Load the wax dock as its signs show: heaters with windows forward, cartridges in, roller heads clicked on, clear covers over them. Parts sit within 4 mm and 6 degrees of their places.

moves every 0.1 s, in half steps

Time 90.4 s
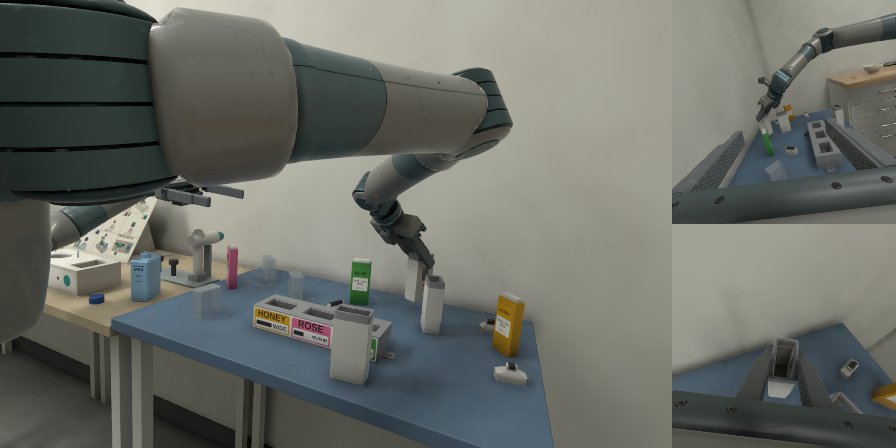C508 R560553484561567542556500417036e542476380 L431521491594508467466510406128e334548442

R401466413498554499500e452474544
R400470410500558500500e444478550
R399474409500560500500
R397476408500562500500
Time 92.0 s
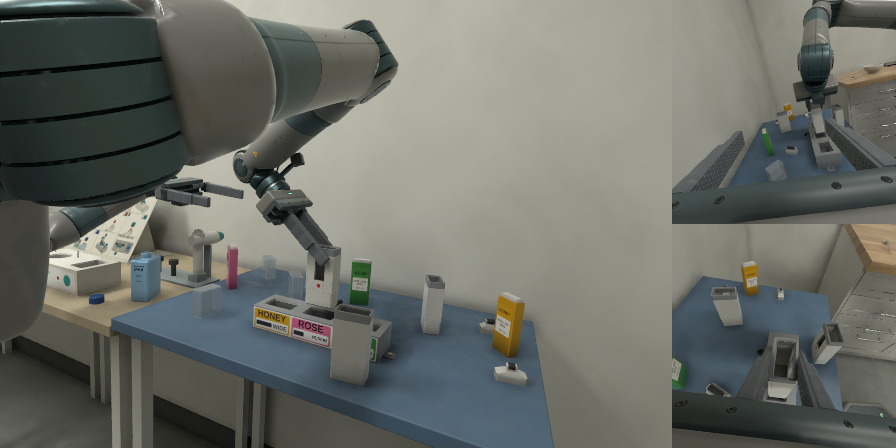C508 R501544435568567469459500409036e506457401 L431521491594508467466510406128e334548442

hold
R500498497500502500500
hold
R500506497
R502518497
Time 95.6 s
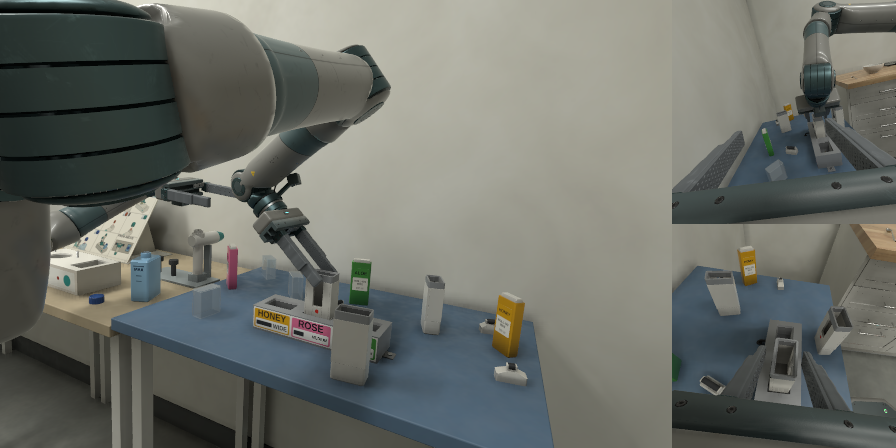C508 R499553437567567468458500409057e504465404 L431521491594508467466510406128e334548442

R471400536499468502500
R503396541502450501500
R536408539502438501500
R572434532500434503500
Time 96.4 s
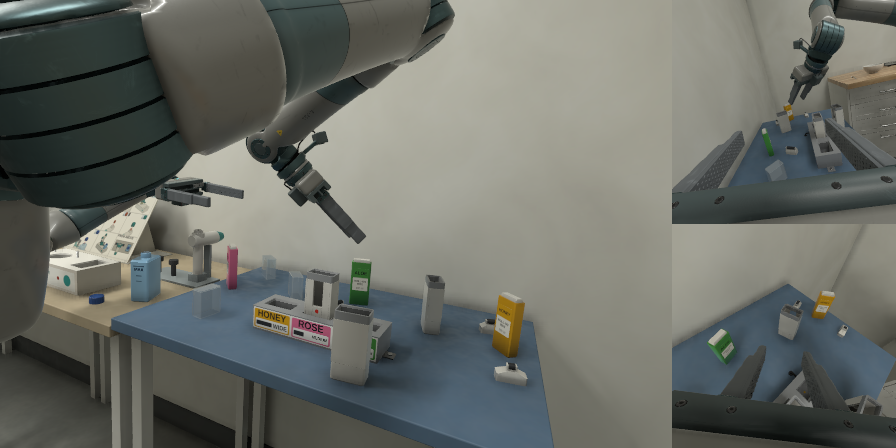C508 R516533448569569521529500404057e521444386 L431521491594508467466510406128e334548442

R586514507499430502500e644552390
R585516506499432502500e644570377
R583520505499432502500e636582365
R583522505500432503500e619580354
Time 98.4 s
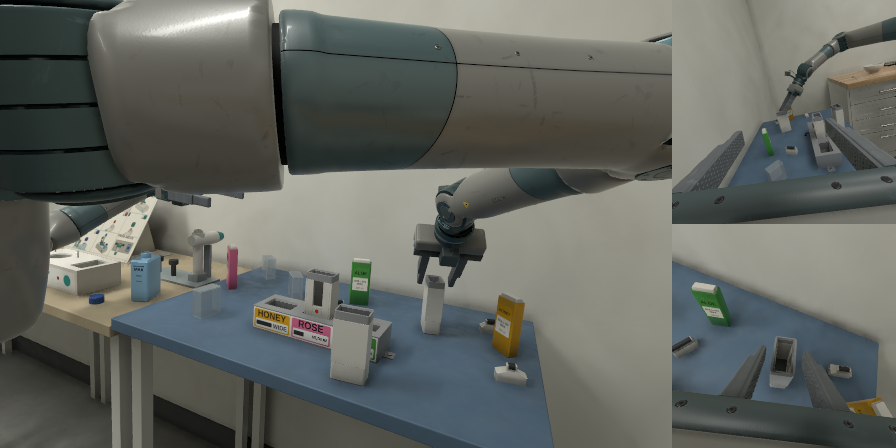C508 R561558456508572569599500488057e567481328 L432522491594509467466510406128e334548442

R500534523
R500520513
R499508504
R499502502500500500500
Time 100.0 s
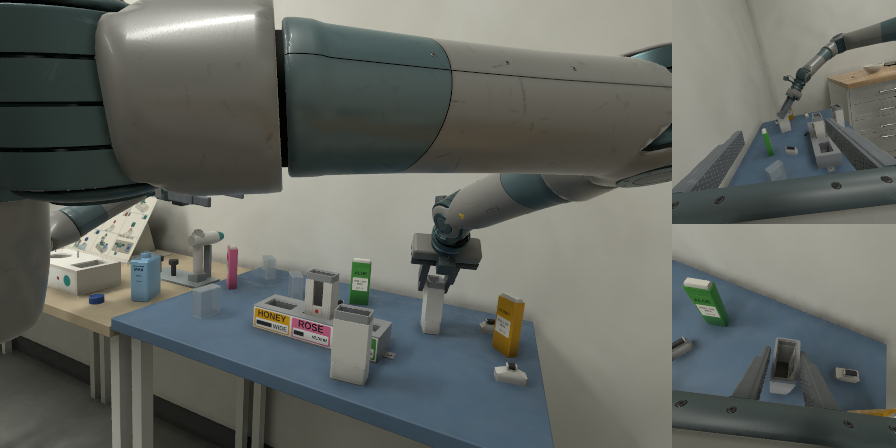C508 R561562459508572569599500488036e566483333 L432521491594509467466510406128e334548442

hold
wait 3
R489476494500504500500
R480456487498510499500
R469442478498528499500
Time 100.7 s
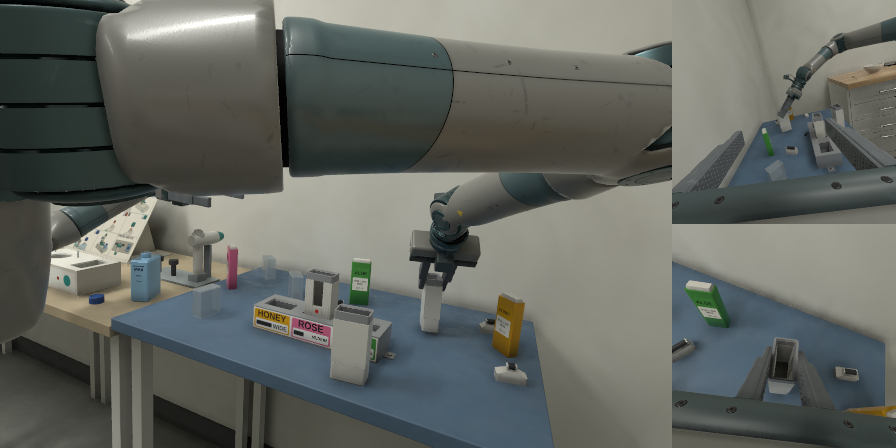C508 R560560458510572569599500486036e566482332 L432521491594509467466510406128e334548442

R464442471498544499500
R461452469501558498500e491486534
R462458467501564498500
R462464467503566500500
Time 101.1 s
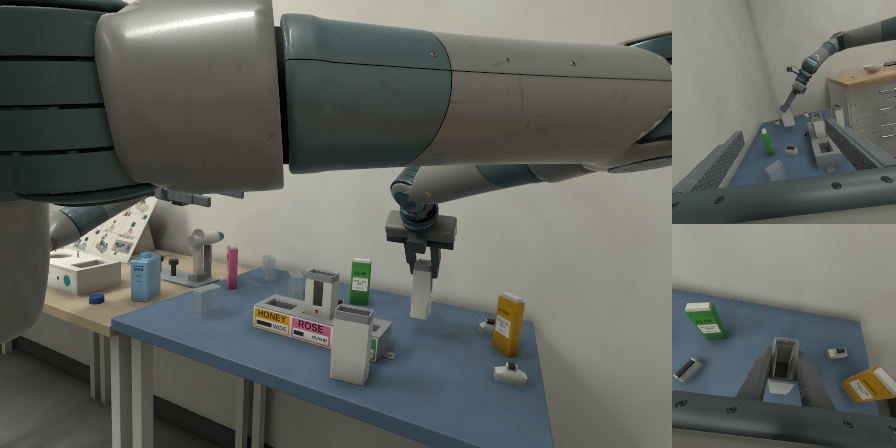C508 R553551453531572562590499456036e565480335 L432521491594509467466510406128e334548442

R463468466503566500500
R463472466500566500500e466482593
R463474463500566500500e458480600
R462476462500566500500e453478601
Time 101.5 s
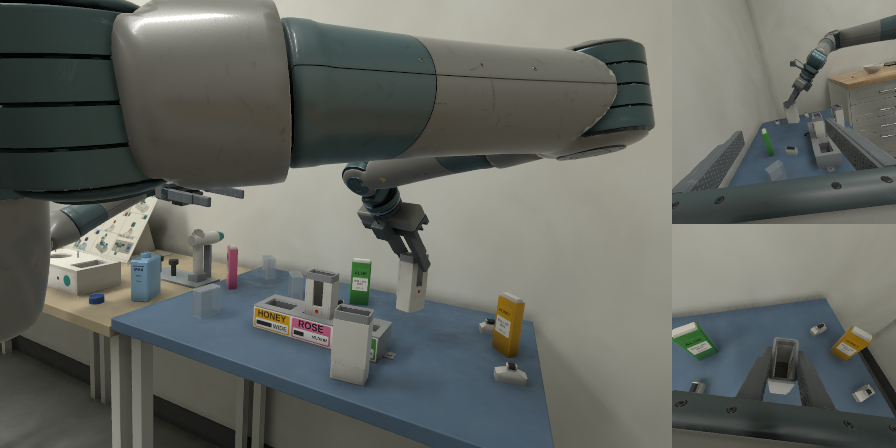C508 R548547448550572548569500428036e561477349 L432521491594509467466510406128e334548442

R460480460500566500500
R460480460498566499500
R457482461498566499500e443482593
R454484458498566499500e436464590
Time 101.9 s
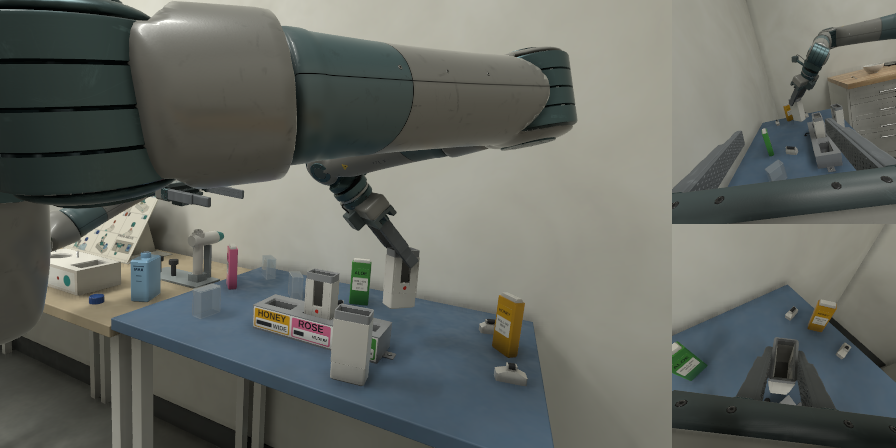C508 R541543440566572521531500405036e552474365 L431521491594509467466510406128e334548442

R451484456500566500500e427446585
R449486454500566500500e426442577
R445488453500566500500e425444568
R444494455499562502500e428450561
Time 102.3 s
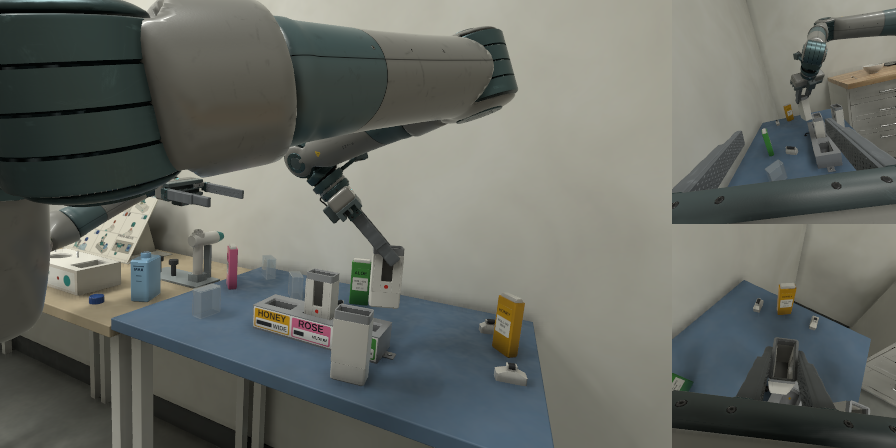C508 R532541432569572494491500400036e540464378 L431521491594508467466510406128e334548442

R445500456500558500500e433458552
R453510463500546500500e449478541
R464522471500534500500e461492533
R478518483500520500500e475498521
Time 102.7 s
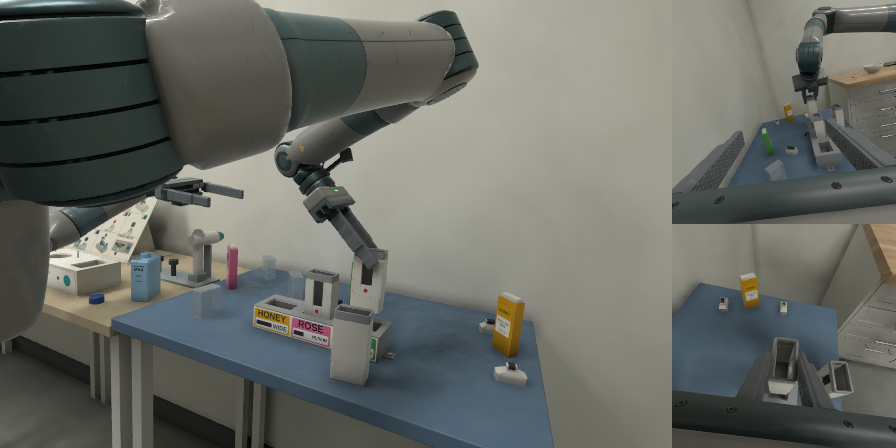C508 R524542427565571474464500407036e530458385 L431521491594508467466510406128e334548442

hold
hold
hold
hold
hold
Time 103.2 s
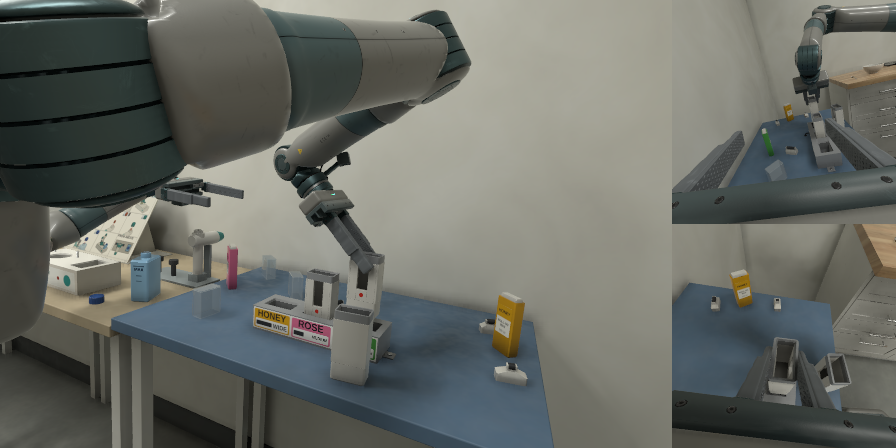C508 R522544425563572470458500409036e529458386 L431521491594508467466510406128e334548442

R501500498
R502500497
hold
hold
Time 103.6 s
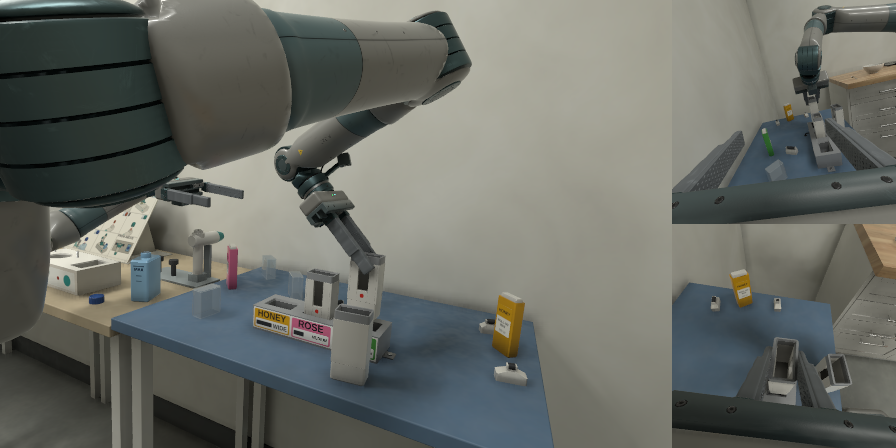C508 R522544425563572470458500409036e529458386 L431521491594508467466510406128e334548442

hold
R500510497503500500500
R502522497504500498500
R502528497
R502524497
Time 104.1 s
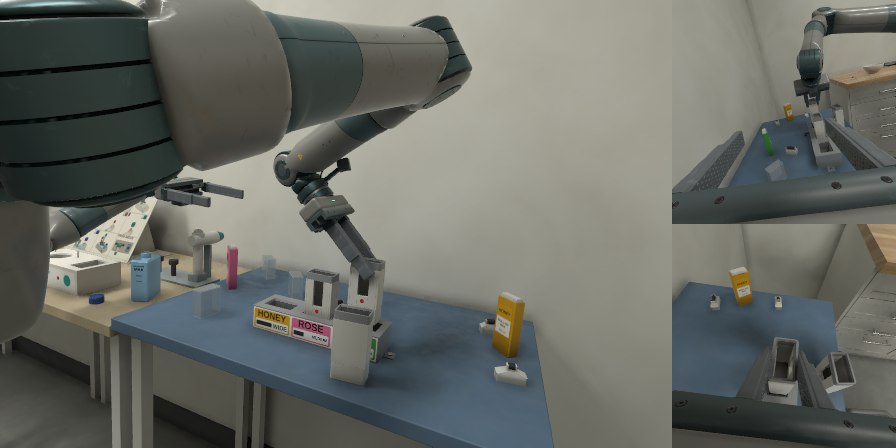C508 R523547425564572471458501409036e529460387 L431521491594508467466510406128e334548442

R500524497
R500528497
R498532499
R500536497
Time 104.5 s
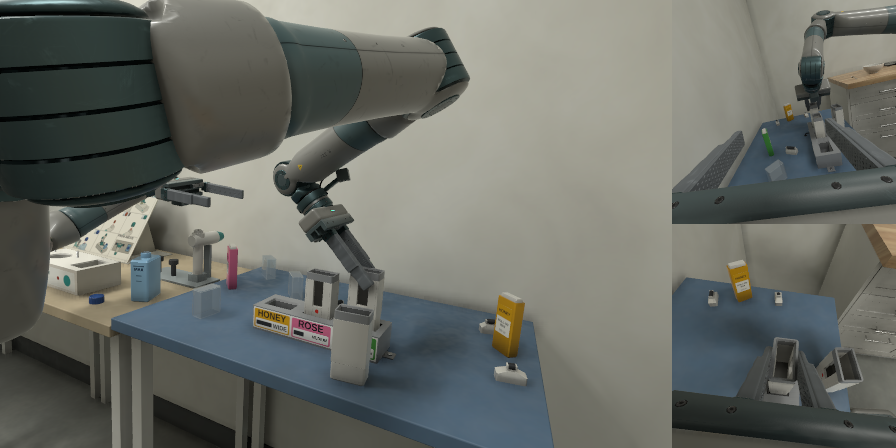C508 R523553425564572472458502409036e529463388 L431521491594508467466510406128e334548442

R500532497
R500524497
R500512497
hold
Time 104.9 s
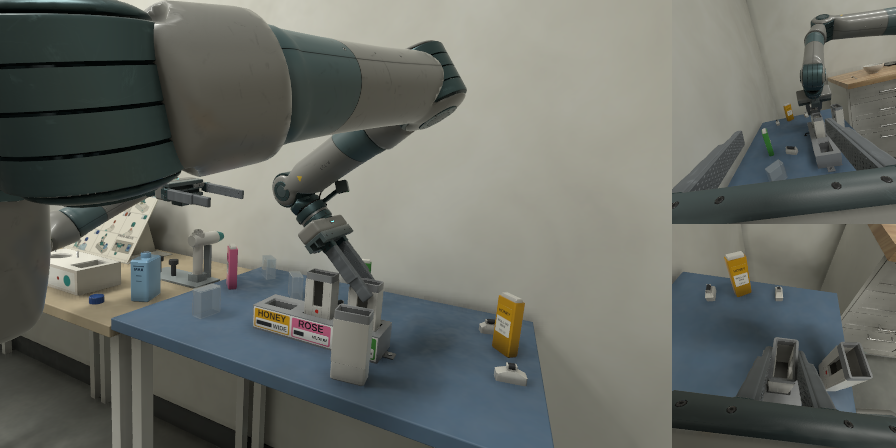C508 R523558425564571472458502409036e529467389 L431521491594508467466510406128e334548442

hold
hold
R501502498500500500515
hold
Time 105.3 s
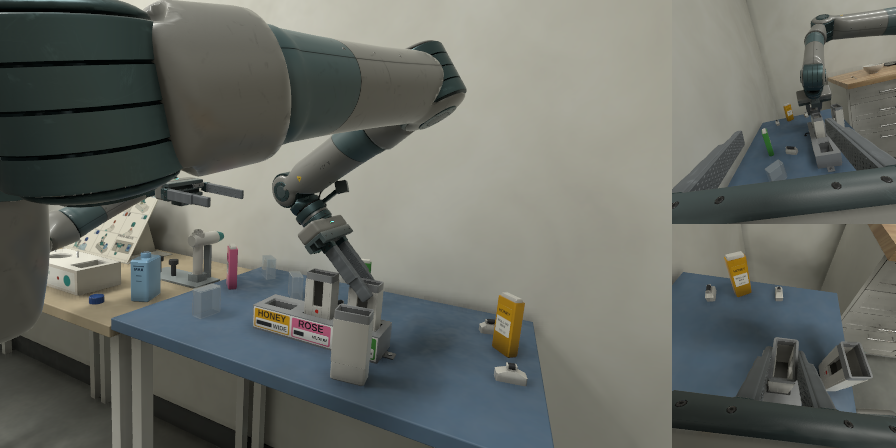C508 R523558425564571472458502409048e529467389 L431521491594508467466510406128e334548442

hold
hold
hold
hold
R493472499500500500506
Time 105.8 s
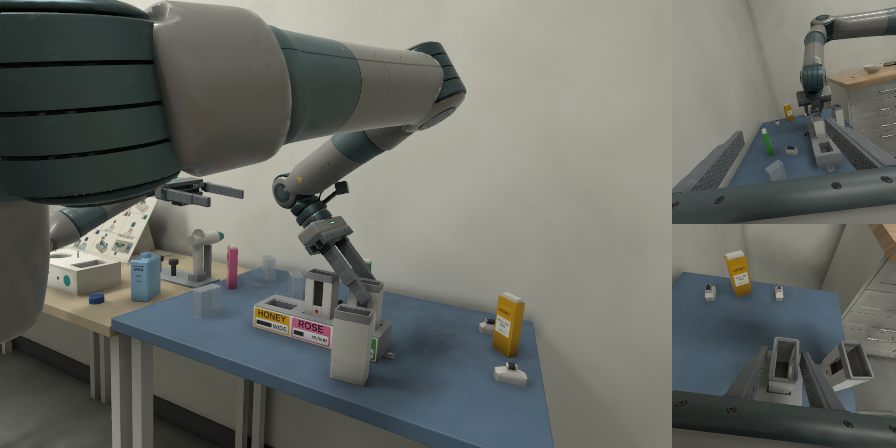C508 R523558425564571472458502409051e529467389 L431521491594508467466510406128e334548442

R485446503
R473416502503498505500
R465402493504496511500
R460402470506492518500e516428454
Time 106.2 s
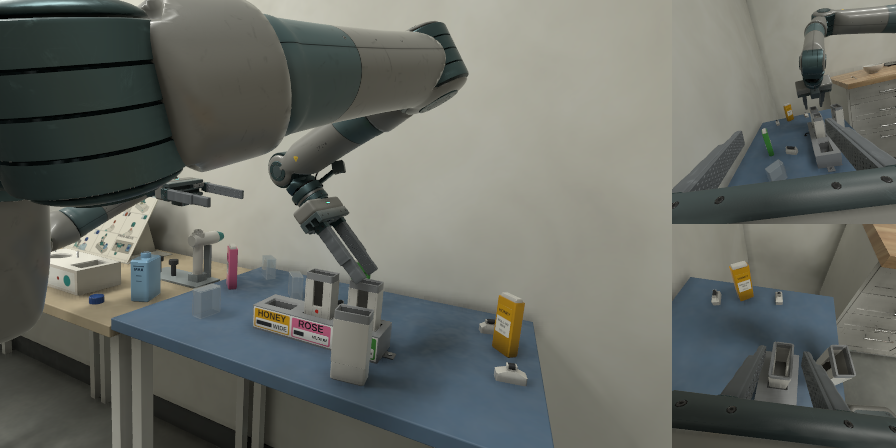C508 R519546426562573474459502409057e529459387 L431521491594508467466510406128e334548442

R456418447507490523500e517414440
R458462421509488527500e537436428
R467506404509490527500e554474426
R478544403507490526500e567514433
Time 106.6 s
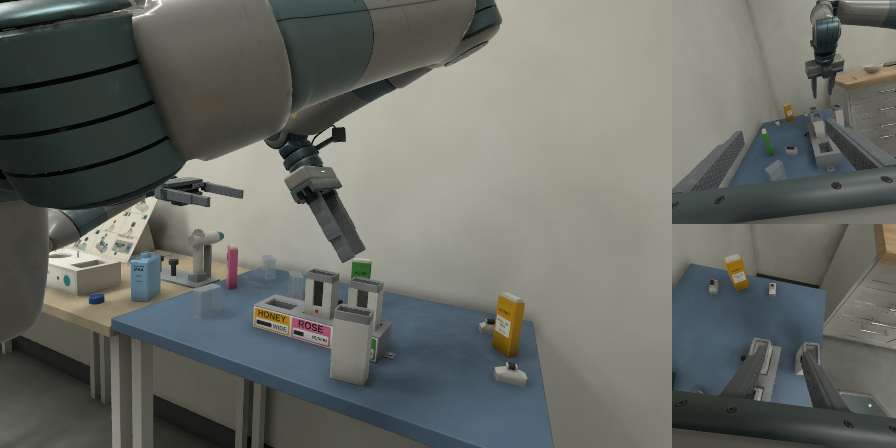C508 R511537414552583482465501406057e535447374 L431521491594508467466510406128e334548442

R487562413506492525500e569546443
R494566434502494520500e559558458
R497558452502496514500
R500536472
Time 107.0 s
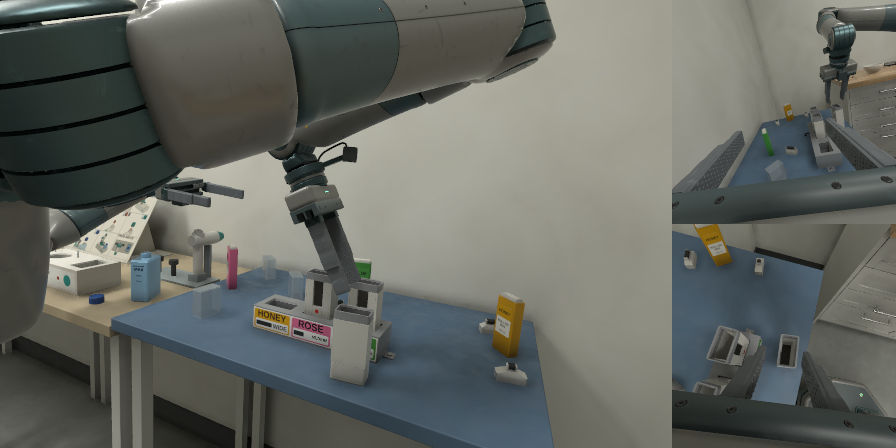C508 R510547402543589486469500405057e546455366 L431521491594509467466510406128e334548442

R498516486
hold
hold
hold
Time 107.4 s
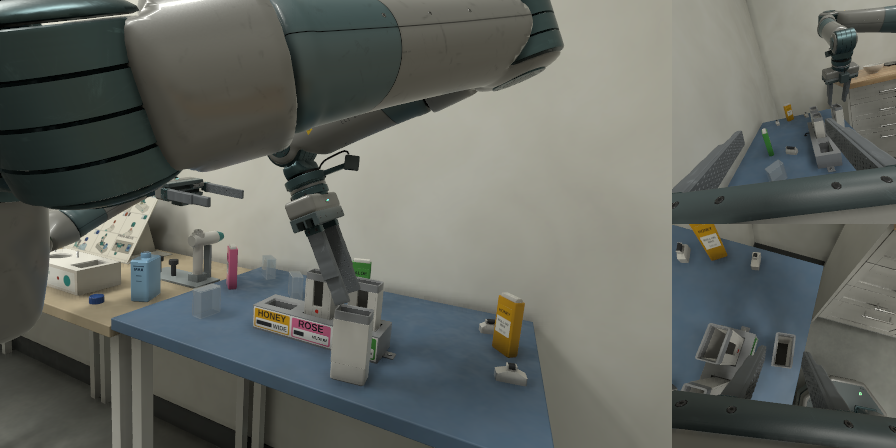C508 R510550400541590487470500405057e547457365 L431521491594509467466510406128e334548442

R508524496
R516550493
R522564492
R520556491
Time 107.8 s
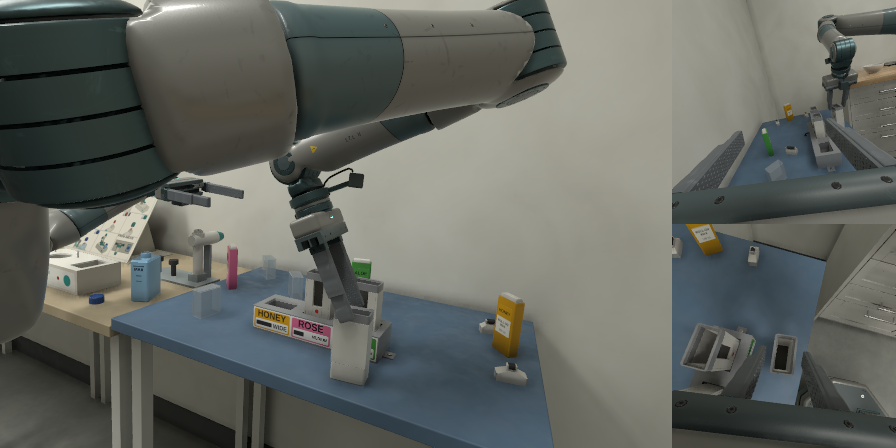C508 R513559399542590487470500405057e549462365 L431521491594509467466510406128e334548442

R515538494
R508524493
hold
R500504497
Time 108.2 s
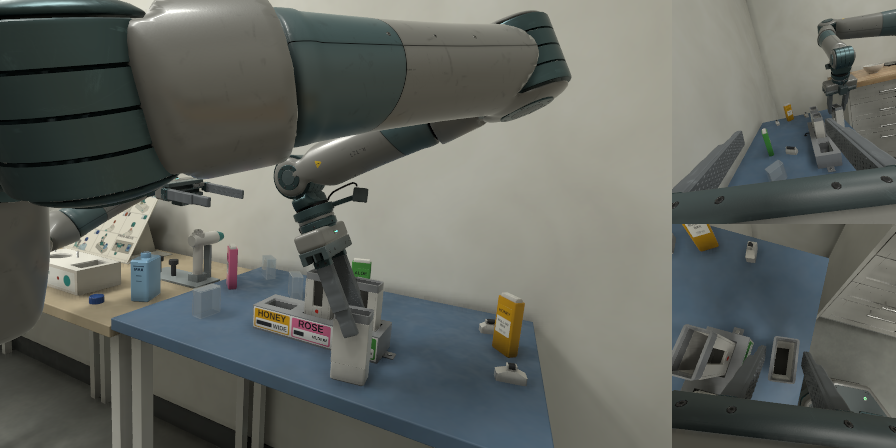C508 R514563398541590487470500405057e550466365 L431521491594509467466510406128e334548442

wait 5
R498498499
hold
hold
R498498499500502500469
hold
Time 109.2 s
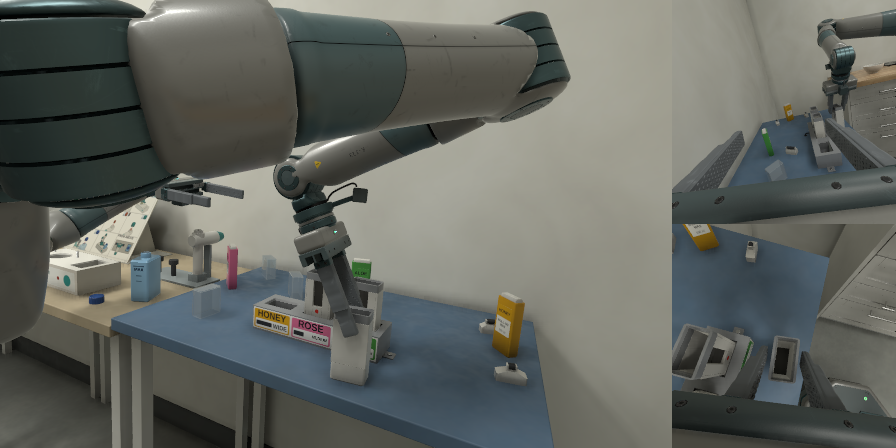C508 R514563398541590487470500405052e550466365 L431521491594509467466510406128e334548442

hold
hold
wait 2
R499470502501494498500e493476499
R495442506501488498500
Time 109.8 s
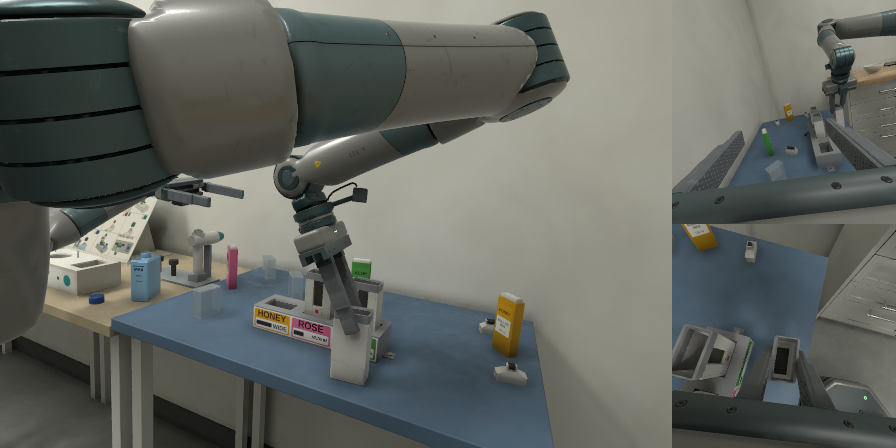C508 R514562399542590487470500405036e550465365 L431521491594509467466510406128e334548442

R490416515501470498500
R485408522500452500500
R483408530500440500500
R480412535500434500500e494448472
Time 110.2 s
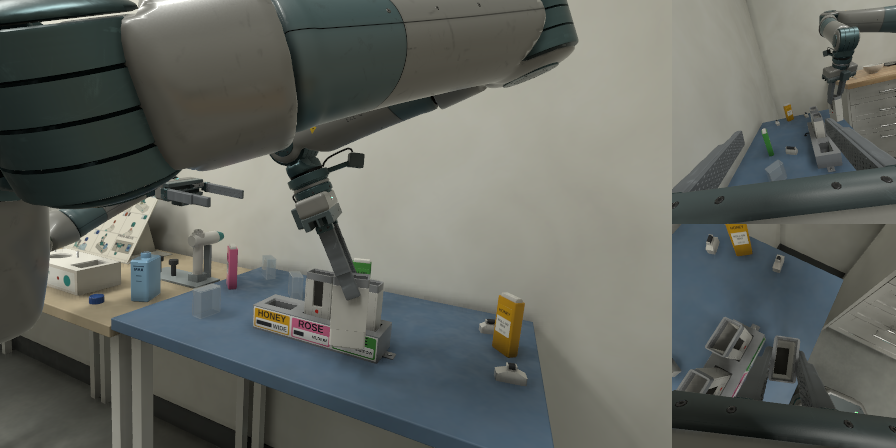C508 R512547402544590498494500400036e549455361 L431521491594508467466510406128e334548442

R476420540501432498500e496454473
R475424541501432498500e496460473
R472430542500432500500e502472471
R470434540500434500500e505478471
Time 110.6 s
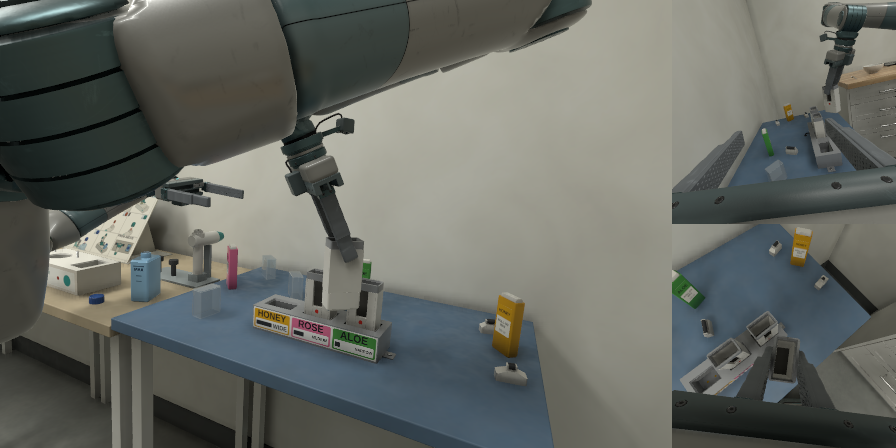C508 R508534410541590516536500407036e548447356 L431521491594508467466510406128e334548442

R469440542500434500500e508484471
R468442543500432500500e508488471
R467446545500432500500e510494472
R464448545502432501500e513502474
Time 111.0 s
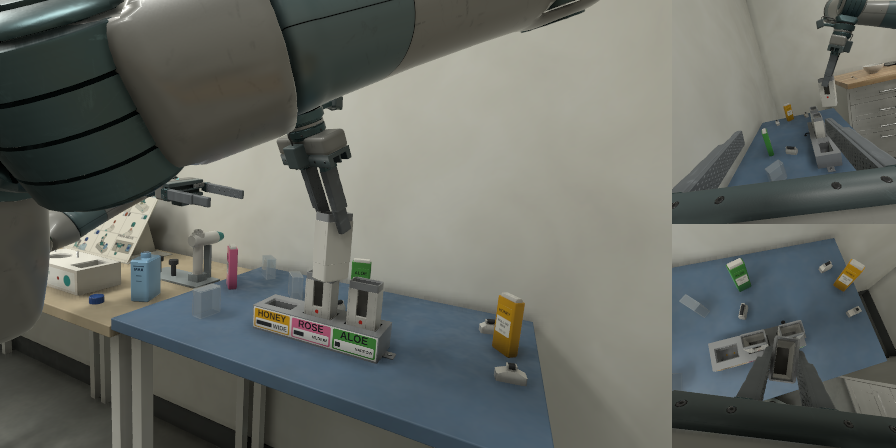C508 R503525417533590529566500425036e550445350 L431521491594509467466510406128e334548442

R462452544503432500500e511504480
R461454546503432500500e508506486
R460460547501432498500
R457464550500432500500
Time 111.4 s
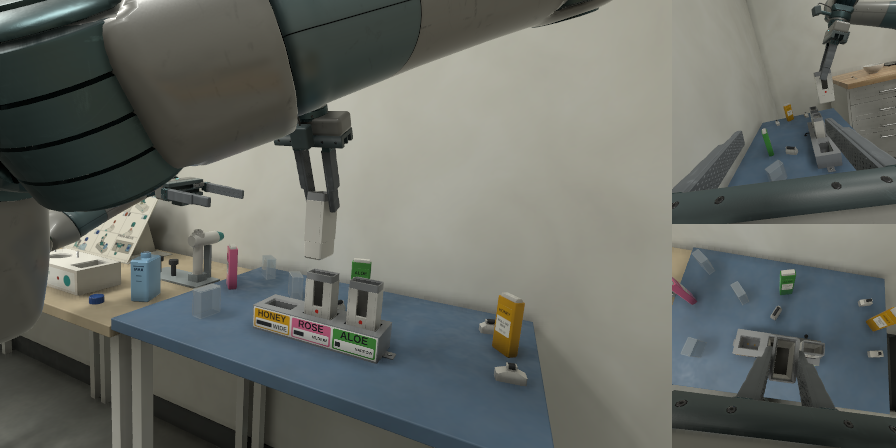C508 R495516426516590541593500464036e551445347 L431521491594509467466510406128e334548442

R453470552500432500500
R452478554502432501500
R450490552502432501500e499524527
R452504551502432501500e498530534
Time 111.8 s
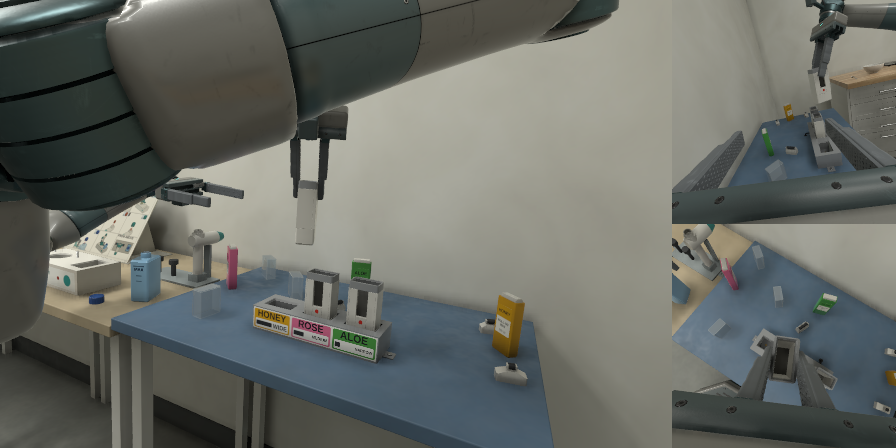C508 R487512436497590543600501505036e552449350 L431521491594509467466510406128e334548442

R454520548503432500500e497536539
R458536543503432500500
R464552535503432500500
R469562526502432501500
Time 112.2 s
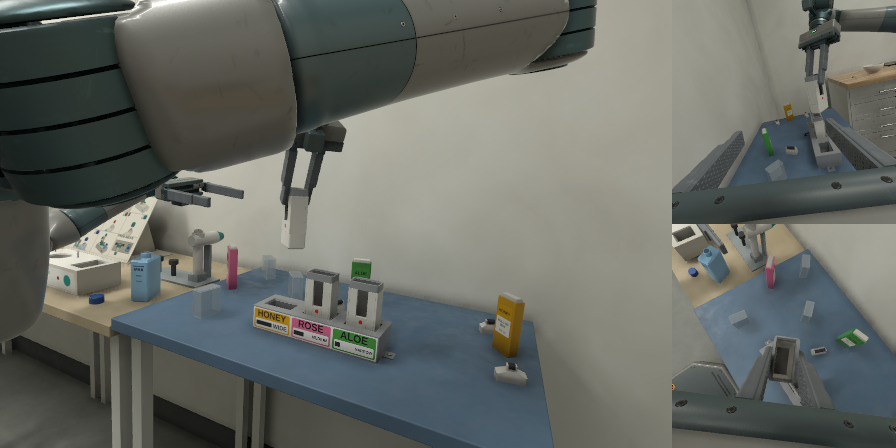C508 R479518444480590538589501545036e552456357 L431521491594509467466510406128e334548442

R475572518500432500500
R480578509500434500500
R483582505501436498500
R489582501503442500500e498564529
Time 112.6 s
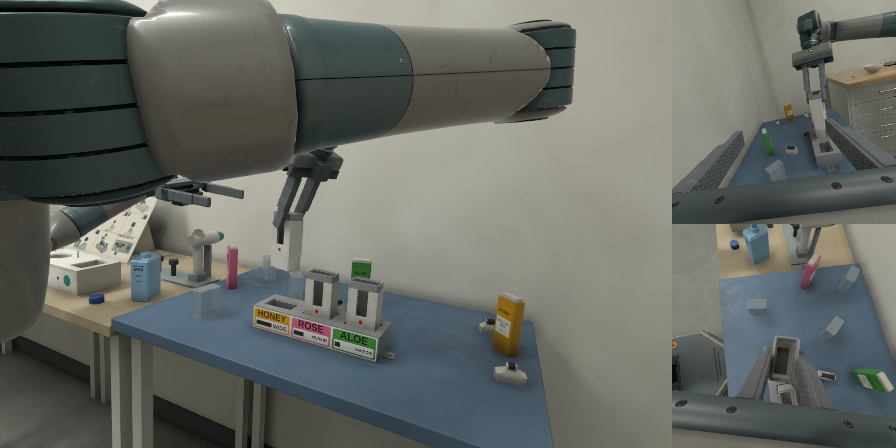C508 R476532447466590527564501577036e552469363 L431521491594509467466510406128e334548442

R491576498502452501500
R495566496502464501500
R497542495500478500500
hold
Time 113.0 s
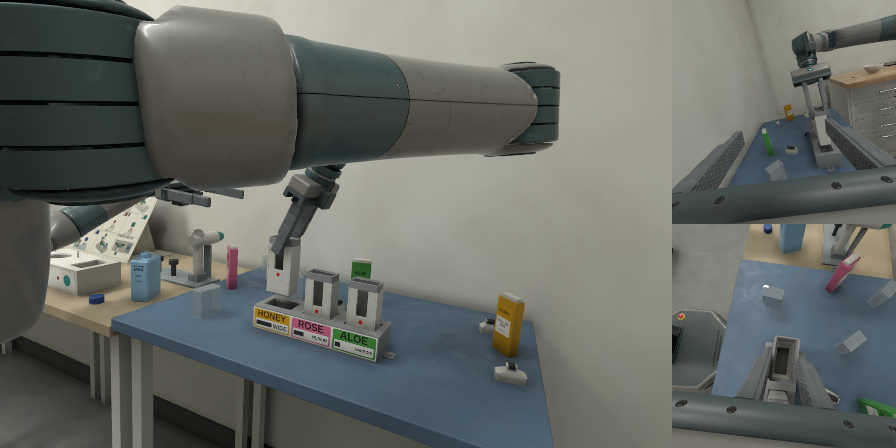C508 R474544447460590519544501590036e552478366 L431521491594509467466510406128e334548442

hold
hold
hold
R502512497501500498500
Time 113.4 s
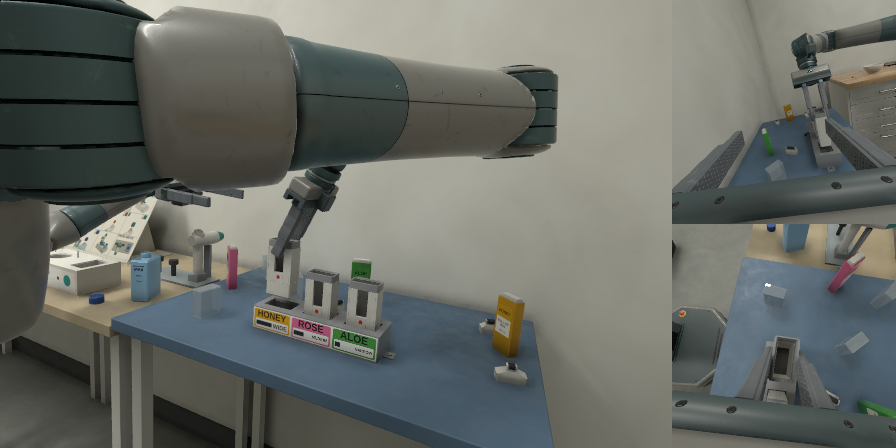C508 R474545447460590518542501591036e552478366 L431521491594509467466510406128e334548442

R502524497502500497500
R502530497
R502524497
R501524498
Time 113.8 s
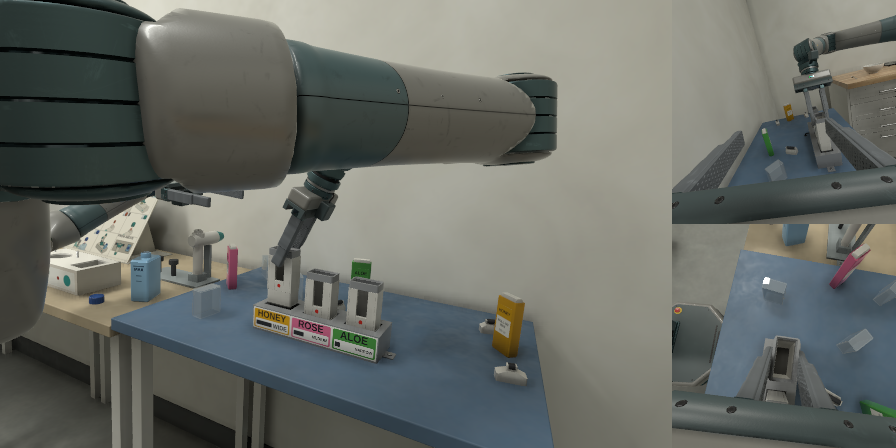C508 R475550447461590519542499591036e552480366 L431521491594509467466510406128e334548442

R500526497
R498532499
R500536497
R501532498
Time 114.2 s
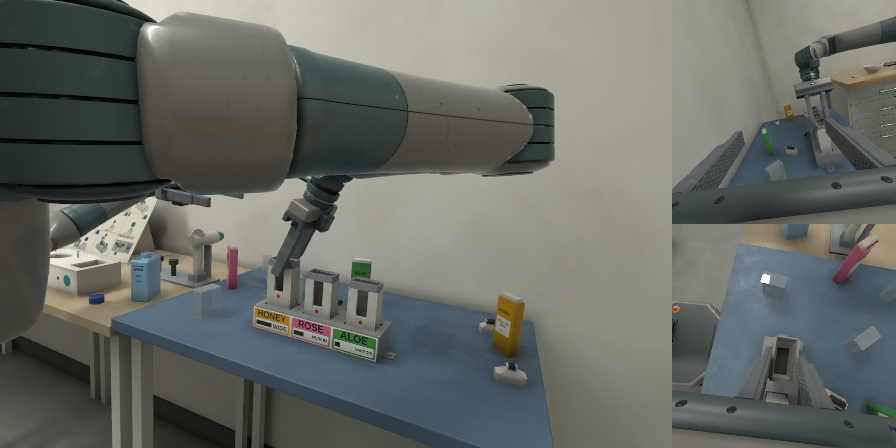C508 R475556447461590518542499591036e552483367 L431521491594509467466510406128e334548442

R500524497
hold
R498504499
hold
hold
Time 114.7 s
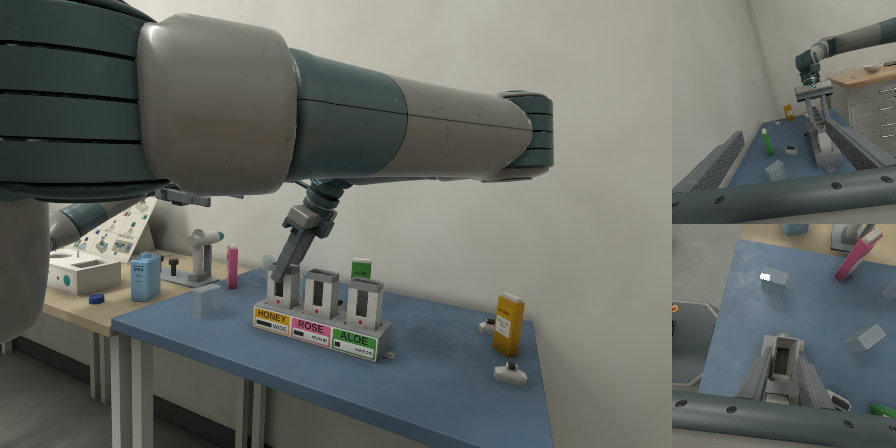C508 R475559447461590519542499591036e552485367 L431521491594509467466510406128e334548442

R500502497500500500515
hold
hold
hold
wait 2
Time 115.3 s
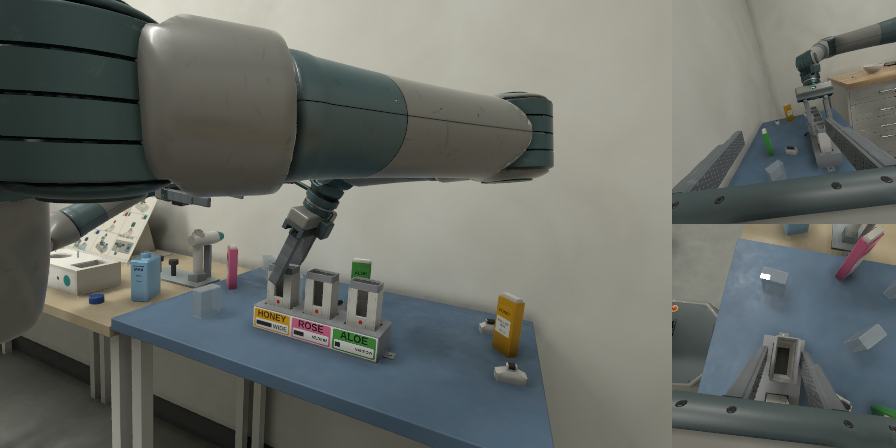C508 R475559447461590518542499591051e552485367 L431521491594509467466510406128e334548442

hold
R511470496500500500521
R522440495500504500500e508470483
R541410500502518504500e515458468
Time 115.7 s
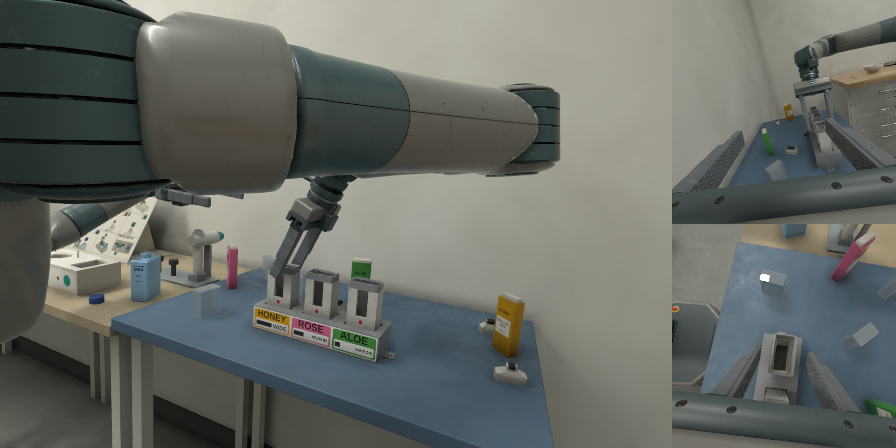C508 R477555447461590519542499591072e553483366 L431521491594508467466510406128e334548442

R554400510503534505500e521452455
R568406527505550509500
R576422543507562511500
R582448558510568510500
